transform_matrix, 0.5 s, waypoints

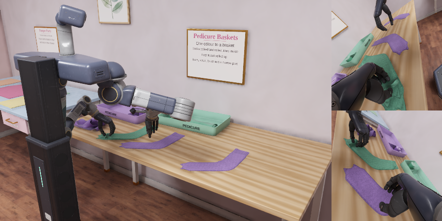R 427 -100 87, 0 1 -100, 71 70 1, 35, tips 15 22 124, 21 72 125, 4 71 125, -12 71 121, -28 74 109. L 383 208 24, 1 -7 -100, -58 81 -6, 20, tips 15 -32 123, 21 -66 125, 4 -68 125, -13 -68 122, -28 -70 109. Base. Camera -740 -1130 751, 75 58 -32, 61 -79 -2
right matrix: -0.705 0.710 0.001 0.427 0.710 0.704 0.007 -0.100 0.004 0.006 -1.000 0.087; gripper: 0.035; thumb: 0.015 0.022 0.124; index: 0.021 0.072 0.125; middle: 0.004 0.071 0.125; ring: -0.012 0.071 0.121; little: -0.028 0.074 0.109
left matrix: -0.813 -0.583 0.011 0.383 -0.582 0.810 -0.070 0.208 0.031 -0.063 -0.997 0.024; gripper: 0.020; thumb: 0.015 -0.032 0.123; index: 0.021 -0.066 0.125; middle: 0.004 -0.068 0.125; ring: -0.013 -0.068 0.122; little: -0.028 -0.070 0.109
base: 0.000 0.000 0.000

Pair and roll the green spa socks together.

right matrix: -0.704 0.710 0.001 0.427 0.710 0.704 0.007 -0.100 0.004 0.006 -1.000 0.087; index: 0.021 0.073 0.124; middle: 0.004 0.072 0.125
left matrix: -0.813 -0.583 0.012 0.382 -0.582 0.810 -0.069 0.208 0.030 -0.064 -0.998 0.022; gripper: 0.026; thumb: 0.015 -0.027 0.125; index: 0.021 -0.067 0.126; middle: 0.004 -0.067 0.125
